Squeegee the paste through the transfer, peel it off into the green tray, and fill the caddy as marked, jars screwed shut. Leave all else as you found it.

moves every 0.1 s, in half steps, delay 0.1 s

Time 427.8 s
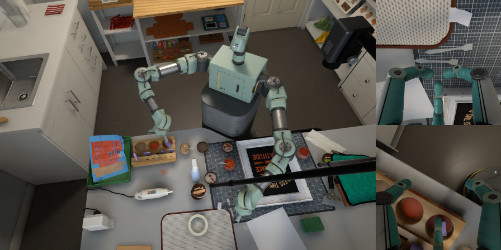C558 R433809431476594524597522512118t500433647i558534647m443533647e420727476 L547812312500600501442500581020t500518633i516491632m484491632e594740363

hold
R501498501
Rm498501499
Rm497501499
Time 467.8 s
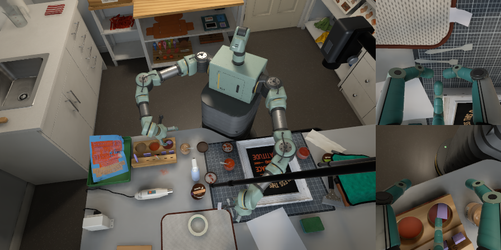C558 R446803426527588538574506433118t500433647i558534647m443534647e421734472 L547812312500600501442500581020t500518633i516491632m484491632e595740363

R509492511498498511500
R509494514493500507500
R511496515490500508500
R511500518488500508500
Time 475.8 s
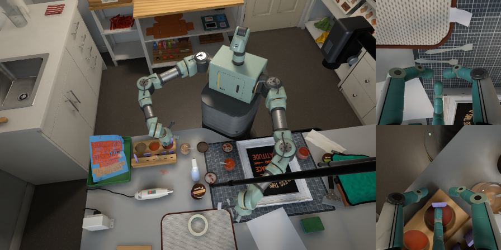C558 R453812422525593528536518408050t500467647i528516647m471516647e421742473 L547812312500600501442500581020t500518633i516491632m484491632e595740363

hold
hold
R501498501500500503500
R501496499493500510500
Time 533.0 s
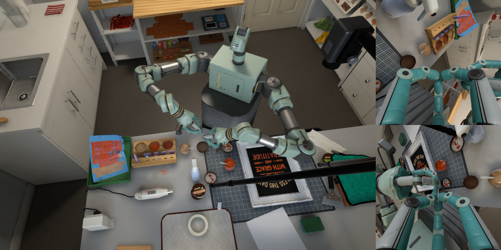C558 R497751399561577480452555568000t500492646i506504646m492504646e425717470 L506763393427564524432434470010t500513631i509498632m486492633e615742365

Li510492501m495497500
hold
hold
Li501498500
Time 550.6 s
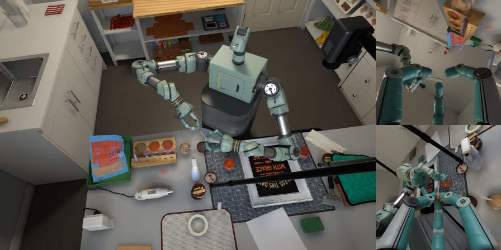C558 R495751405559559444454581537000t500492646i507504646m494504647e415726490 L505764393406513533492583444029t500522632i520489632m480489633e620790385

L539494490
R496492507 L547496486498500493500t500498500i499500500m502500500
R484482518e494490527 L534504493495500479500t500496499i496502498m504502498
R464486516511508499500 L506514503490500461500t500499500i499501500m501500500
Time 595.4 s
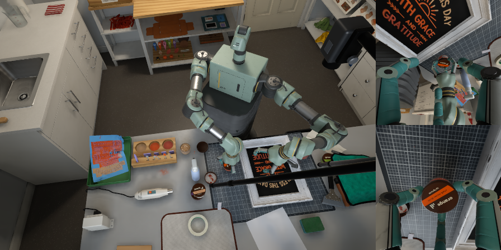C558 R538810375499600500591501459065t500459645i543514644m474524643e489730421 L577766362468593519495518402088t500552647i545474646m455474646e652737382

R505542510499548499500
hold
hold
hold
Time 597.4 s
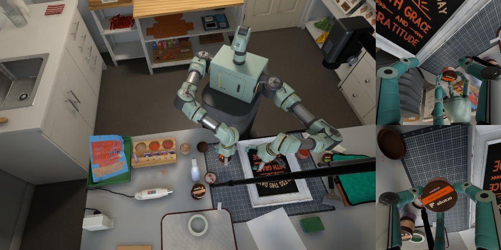C558 R529790380500600500585500447065t500460645i540517645m471523645e479716425 L565772369473595516478511403088t500552647i545474646m455474646e646739378

R390486559500446500500 L393550570481544494500
R391488558500446500500 L394550569481546494500
R391488558501446501500 L394548569481546494500
R389490553501444501500 L394548569484546494500
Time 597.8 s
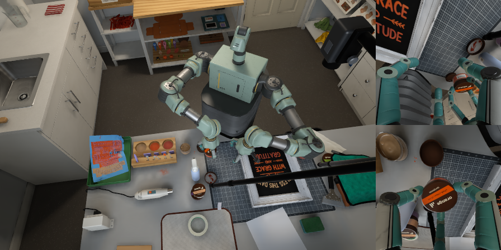C558 R509788390500600499598500478065t500459645i541516645m472523645e460712434 L546781381481598511452501412088t500552647i545474646m455474646e626743369

R389492551501444501500 L393550567485546492500
R389494548500446500500 L393550567487546491500
R387496544500448500500i459477480m535480480 L393550567487546491500
R384498541500458500500 L394548569487546491500
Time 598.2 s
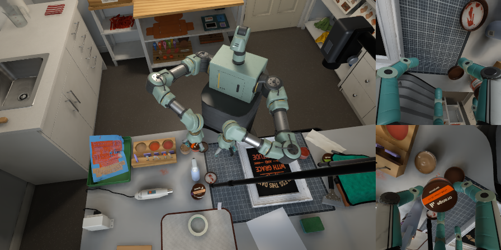C558 R488787398500600500599500512065t500459646i541516645m472523645e444709447 L526791393490599507429497430088t500552647i545474646m455474646e600746364

R383500537501466501500 L394550569487546491500
R380502534501474501500 L394550569490546491500
R380504528501476501500m533479482 L401548564491542489500
R379506526500476500500 L433532544495528493500
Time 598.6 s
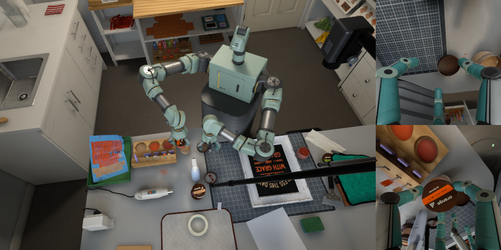C558 R467788404500600500594500533065t500459646i542515645m473524644e432709460 L507800405498600502411499454088t500552647i545474646m455474646e572746367

R381508521500476500500 L468514520497514497500
R381508518500476500500
R383508515500476503500e479510538
R385508517500476503500e483512531
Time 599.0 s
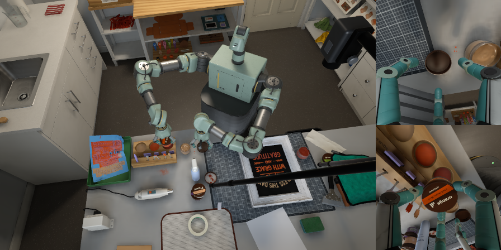C558 R445790408501600500588499547065t500459646i542515645m473524644e425711472 L501804408500600500407500462088t500552647i545474646m455474646e560746372

R392508515500476503500e487510526
R425504511500484500500
R462502506 L503496503
R490498502
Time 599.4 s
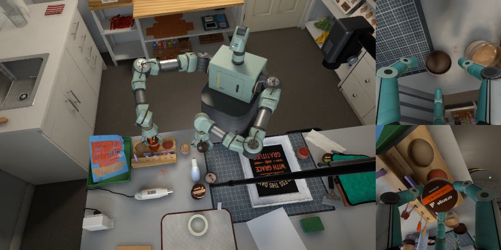C558 R427792410501600500582499558065t500459646i542515645m473524644e422713478 L501804408500600500407500462088t500552647i545474646m455474646e560747372

hold
hold
hold
hold
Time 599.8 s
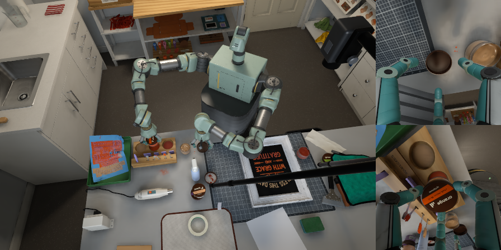C558 R426792410500600500582499558065t500459646i542515645m473524644e422713478 L501803408500600500407500462088t500552647i545474646m455474646e560747372

hold
R504496501 L503498500
R507494498 L504498498
R507494498
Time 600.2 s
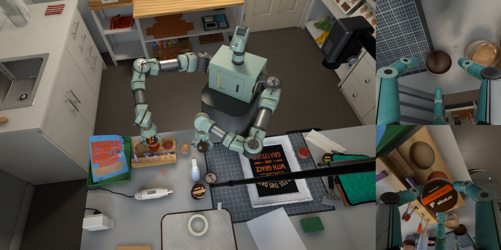C558 R426792410500600500582500558065t500459646i542515645m473524644e422713478 L501804408500600500407500462088t500552647i545474646m455474646e560747372

R507494498i458477480m533480482 L504498498
hold
hold
hold
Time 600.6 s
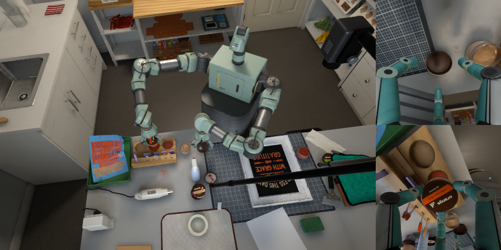C558 R427792410500600500582500558065t500459646i543514645m474524644e422713478 L501804408500600500407500462088t500552647i545474646m455474646e561747371

hold
hold
hold
R501524501t499529491i460479483m529481485 L503530503
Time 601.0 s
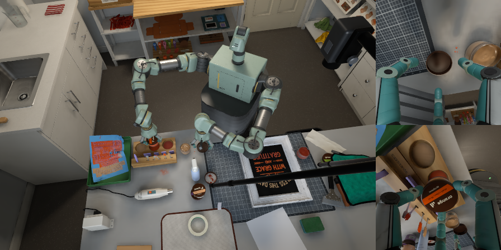C558 R427792410500600500582500558065t500459646i543514645m474524644e422713478 L501804408500600500407500462088t500552647i545474646m455474646e561747371

R499552501t499525493i464482486m525484488 L500560503
R499568501t499522494i467483488m522486490 L502574504e501560511
R499558501t499520495i470484490m520487492 L499558501t500496500i496502500m504502500
R501540501499498501500t499519495i471485491m519489493 L501532501t500488496i489506495m510506495
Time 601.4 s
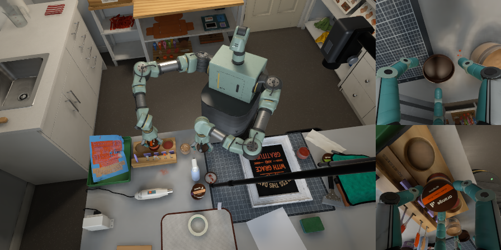C558 R426801410500600501582499558066t500459646i543514646m474524645e421717477 L501813408500600500407500462088t500552647i545474646m455474646e561752372

R503528503t499518496i473486492m518490494 Lt500488495m510506494
R503522503t499518496i474487492m517490494 L504500501t500496501i495503501m505503501
R503524503500500500500t499517496i474487493 Lt500492500i490506499m510506499
R503516500t499517496i475487493m516491494 Lt500485497i482510495m518510495
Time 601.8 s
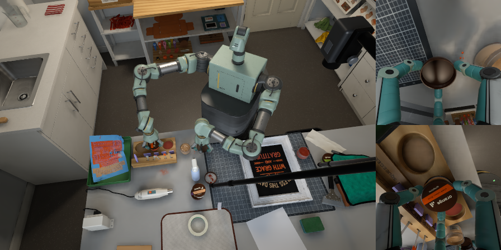C558 R426807410500600500581500558066t500458646i543514646m473524645e421721476 L501816408500600500407500462069t500543645i537479644m463479644e561756373

Rt499517496 Lt500482494i479512492m521512492
hold
Rt499516497i476487494m515491495 L500498500t500484495
Rt499516497
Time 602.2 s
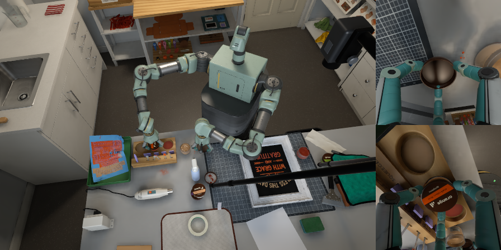C558 R426808410500600500581500558066t500458646i544514646m473524645e421722475 L501816409500600500407500462064t500540644i535480644m465480644e561756373

Rt499516497
R503506503t499516497
hold
hold
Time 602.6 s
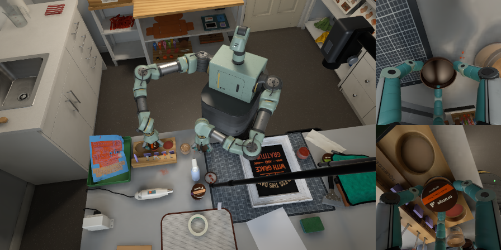C558 R426808410499600500581500558066t500458646i544514646m473524645e421722475 L501816409500600500407500462064t500540644i535480644m465480644e561756373

Rt499510498i484492497m510494497 L501472501
R501504501t500502500i496498500m502499500 L503444500
R501502501t500499500i501500500m499500500 L501422499
R501500501t500498500i501501500m498501500 L503422500501500501500
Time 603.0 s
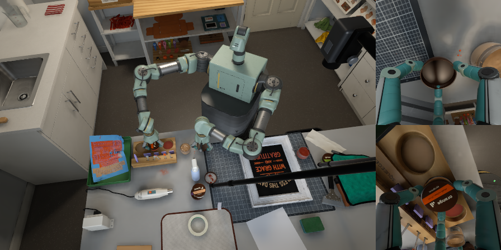C558 R426808410500600500581500558068t500458646i545515646m473525645e421722475 L501811408500600500407500462064t500540644i535480644m465480644e561753373

R503498503t500497500i502501500m497501500 L504426496506494511500
R503492503t500495500i503503500m494502500 L508430491514490521500
R504470501t500495500i502507501m487502501 L512434484524484533500
R504444501i498507501m489500501 L515438478529480540500
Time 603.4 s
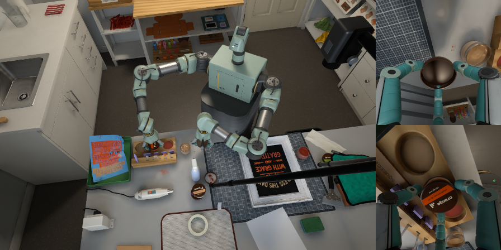C558 R426808410500600500581500558077t500453646i547517646m468526645e421722476 L501798407492600505409494459064t500540644i535480644m465480644e564747370

R507426498i496505500m492499501 L516440477533478544500
R513424501499498499500t500496500i499504500m494500500 L514442475533478544500
R524432497492486488500t500495500i501504500m494501500 L513442477537478542500
R537444498483474474500 L513444477539478541500e587574511
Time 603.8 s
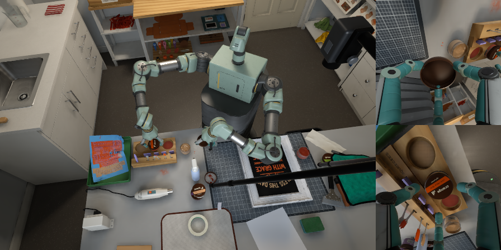C558 R427796410500600499581500559086t500449646i545524646m457526646e421716477 L502787404464591521419481444064t500540644i535480644m465480644e582755367

R549456496473464464500 L513442477540480542500
R558464496466458461500 L512444478542482541500
R565468494463456461500 L512444478543484539500
R566470493459458462500 L512444478544486538500
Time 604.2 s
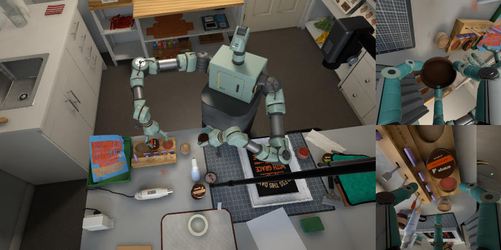C558 R437788408523596486565496576091t500446646i546527646m454527646e418717485 L504776400440571536432478430064t500540644i535480644m465480644e598768369

R566470493457460464500 L512444475544486538500
R566470493453462465500 L510444477544488538500
R568470494449462467500 L509446478547490537500
R568470494448466468500 L509448481544492535500
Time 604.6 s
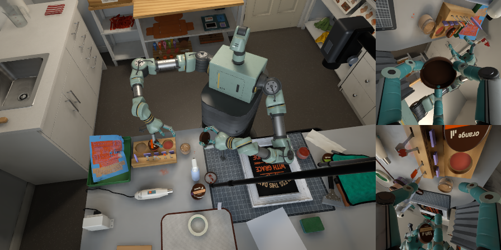C558 R449782406549582470543507590091t500446646i546527646m454527646e415725493 L505765396423544546443485419064t500540644i535480644m465480644e606779375

R568472494446468470500 L506464487532494524500
R568472494443470470500
R566472493441474473500
R566472493438476473500 L501498501
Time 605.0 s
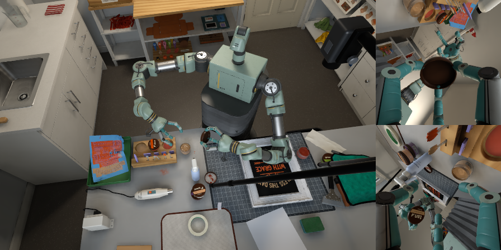C558 R462777405570559458528531591091t500446646i546527646m454527646e413736499 L506759393417524550447492415064t500540644i535480644m465480644e608788380

R569472492437480475500
R569472492437484475500
R570472491435488476500e515584495
R570474491435490476500
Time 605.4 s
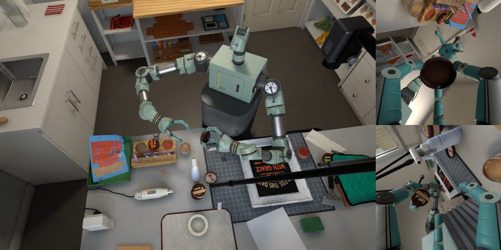C558 R474771403582529451525560576091t500446646i546527646m454527646e414750501 L506759393417524550447492415064t500540644i535480644m465480644e608788381

R572474492434494478500
R570474491434498478500
R570474491434502478500
R565476491441504479500
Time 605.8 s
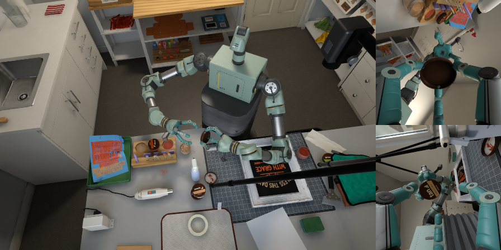C558 R487766401586496448532582547091t500446646i546527646m454527646e419767500 L506759393417524550447492415064t500540644i535480644m465480644e608788380

R547482496458504484500
R525488499477502490500
R510494501491502498500
hold
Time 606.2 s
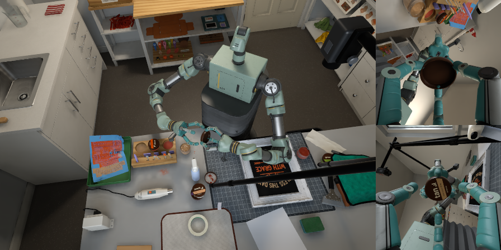C558 R494763400583476450541588526091t500446646i546527646m454527646e427783497 L506759393417524550447492415064t500540644i535480644m465480644e608788380

R501498501500500500500
hold
hold
hold
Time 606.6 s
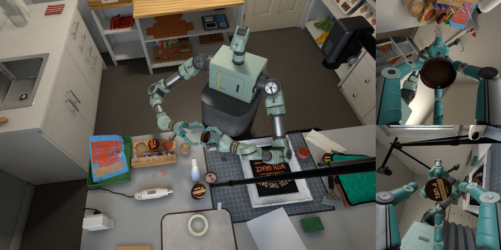C558 R494763400583476450541588526091t500446646i546527646m454527646e427784497 L506759393417524550447492415064t500540644i535480644m465480644e608788380

hold
hold
R500498503
hold
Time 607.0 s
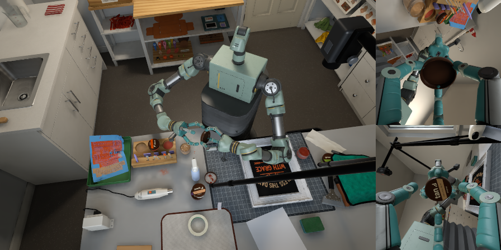C558 R494763400583476450541588526091t500446646i546527646m454527646e427784497 L506759393417524550447492415064t500540644i535480644m465480644e608788380

hold
R525492490
R547486478
R557482473
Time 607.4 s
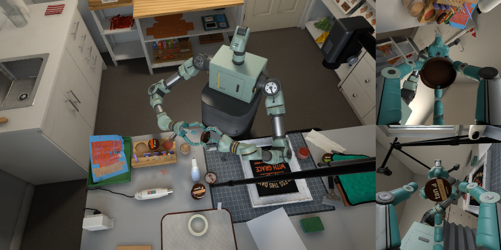C558 R496762399583476450541588526091t500446646i546527646m454527646e428784497 L506759393417524550447492415064t500540644i535480644m465480644e608788380

R541486478
R524492489
hold
hold
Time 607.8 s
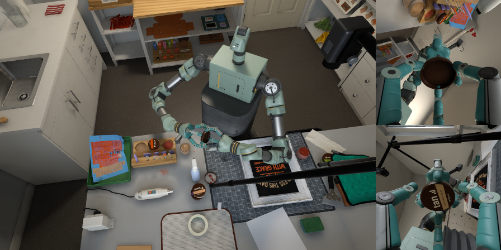C558 R503761395583476450541588526091t500446646i546527646m454527646e430784490 L506759393417524550447492415064t500540644i535480644m465480644e608788380

R500496503t500505500i496498500m504497500
Rt500513500i489494500m511494500
Rm511494500
Rt500512500i490494500m511494500
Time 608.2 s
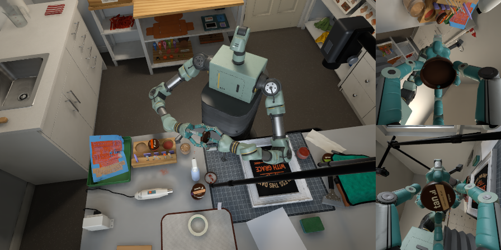C558 R503760395583476450541588526076t500455646i540523646m460523646e430784490 L506759393417524550447492415064t500540644i535480644m465480644e608788380

Rt500501500i498499500m502499500
Rt500511498i486491497m513492497
Rt500522494i473484490m526485491
Rt500528491i467480485m533481486
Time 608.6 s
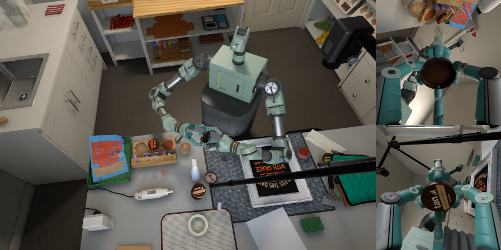C558 R503760395583476450541588526067t500458647i536521647m464521646e429784490 L506759393417524550447492416064t500540644i535480644m465480644e608788380

hold
Ri468481486
hold
hold
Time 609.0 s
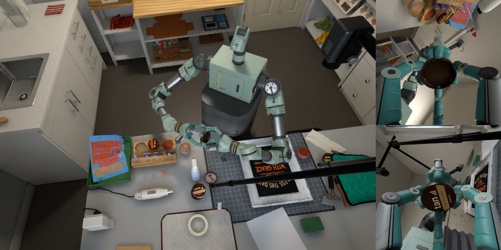C558 R503760395583476450541588526065t500460646i535521646m465520646e430784490 L506759393417524550447492416064t500541644i535480644m466480643e608788380

hold
hold
Lt500492498i489506497m510506497
Lt500499500i499500500m501500500
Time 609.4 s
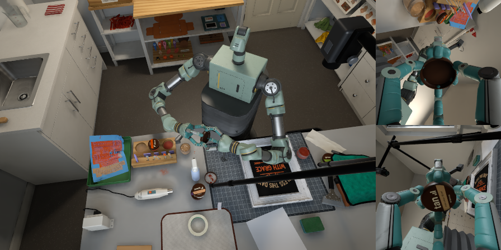C558 R503760395583476450541588526065t500460646i535521646m465520646e430784490 L506759393417524550447492416064t500541644i535480644m466480643e608788380

Lt500501502i501499502m499499502
Lt500502502i502499503m498499503
Lt500503501i502499502m497499502
Lt500507501i505497501m494497501
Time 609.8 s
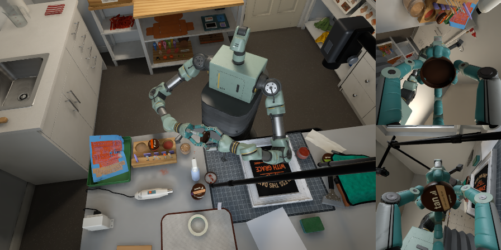C558 R503760395583476450541588526065t500460646i535521646m465520646e430784490 L506759393417524550447492415070t500543646i538479646m463478646e608788380

Li505497500
Lt500504500m496497500
Lm497499500
Lt500501500i501499500
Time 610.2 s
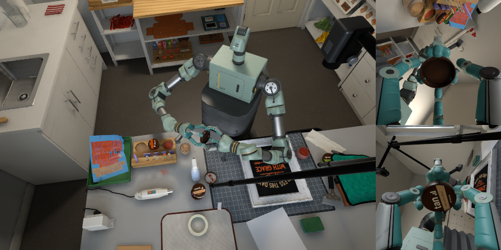C558 R503760395583476450541588526065t500460646i535521646m465520646e429784490 L506759393417524550447492415082t500549647i543476647m458475646e608788380

hold
hold
L513494495
L536488481
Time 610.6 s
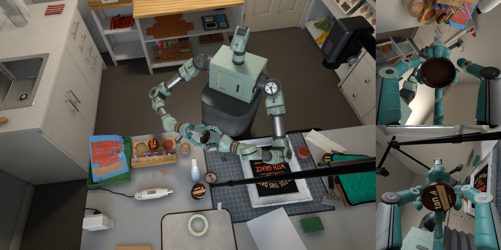C558 R503760395583476450541588526065t500460646i535521646m465520646e429784490 L506759393417524550447492415084t500550647i543475647m457475646e608788380

R490502508 L562486467497500494500t500502500i502499500m498498500
R473510518 L584488458495498485500
R460518523495502514500 L600494456492496471500i502499500e577436481
R460518520483506539500 L612502454490494458500
